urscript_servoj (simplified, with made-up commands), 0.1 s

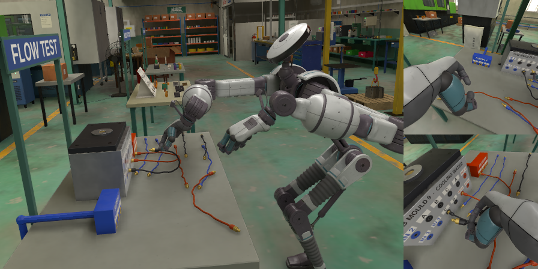R joints 126 -3 -90 80 -125 98 -8, 813 279 133, 50 43 -75, 28 -90 -32, 0, tips 26 45 133, 29 66 136, 9 56 79. L joints 148 112 -95 118 -93 60 -126, 558 598 227, 31 -47 -82, -83 -56 1, 9, tips 24 -37 133, 26 -80 135, 9 -54 92. Torso joints 312. Base. Camera 756 1872 667, -7 -96 -28, -99 9 -5
right: servoj([2.1919, -0.0596, -1.5725, 1.4034, -2.1890, 1.7123, -0.1413])
right: rq_move(255)
right: set_thumb([0.026, 0.045, 0.133])
right: set_index([0.029, 0.066, 0.136])
right: set_middle([0.009, 0.056, 0.079])
left: servoj([2.5786, 1.9468, -1.6595, 2.0673, -1.6269, 1.0531, -2.2005])
left: rq_move(235)
left: set_thumb([0.024, -0.037, 0.133])
left: set_index([0.026, -0.080, 0.135])
left: set_middle([0.009, -0.054, 0.092])
set_torso([0.312])
set_base([0.000, 0.000, 0.0000])

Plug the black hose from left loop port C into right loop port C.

right: servoj([2.1996, -0.0529, -1.5652, 1.3732, -2.1527, 1.7711, -0.0131])
right: set_thumb([0.027, 0.061, 0.125])
right: set_index([0.031, 0.050, 0.126])
left: servoj([2.5790, 1.9459, -1.6582, 2.0668, -1.6265, 1.0546, -2.2001])
left: rq_move(234)
left: set_middle([0.009, -0.054, 0.093])
